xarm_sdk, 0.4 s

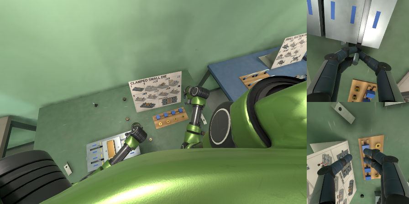R 410 -368 152, 0 0 -100, -100 0 0, 26, tips 0 -22 145, 12 21 147, -12 21 146. L 263 58 59, -9 4 -99, 98 15 -9, 0, tips 0 8 145, 12 -10 147, -12 -3 144. Base. Camera 92 -17 939, 42 -11 -90, -25 -97 0
right.set_servo_cartesian([410.2, -367.7, 151.7, 180.0, 0.2, -90.1])
right.set_gripper_position(177)
right.move_thumb(0.0, -22.3, 145.2)
right.move_index(11.5, 21.4, 146.6)
right.move_middle(-11.5, 20.7, 146.2)
left.set_servo_cartesian([263.2, 58.1, 58.6, -175.1, -3.2, 98.5])
left.set_gripper_position(0)
left.move_thumb(0.0, 8.1, 144.5)
left.move_index(11.5, -10.2, 146.9)
left.move_middle(-11.5, -2.9, 144.3)
base.move(0.0, 0.0, 0.0)

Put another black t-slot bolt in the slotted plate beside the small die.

right.set_servo_cartesian([409.8, -367.1, 152.1, 180.0, 0.2, -90.1])
right.set_gripper_position(178)
right.move_thumb(0.0, -22.9, 145.8)
right.move_index(11.5, 22.4, 146.8)
right.move_middle(-11.5, 20.8, 146.2)
left.set_servo_cartesian([262.3, 67.7, 58.2, -175.1, -3.3, 98.5])
left.move_thumb(0.0, 2.4, 142.1)
left.move_index(11.5, 0.0, 142.6)
left.move_middle(-11.5, -2.0, 143.9)
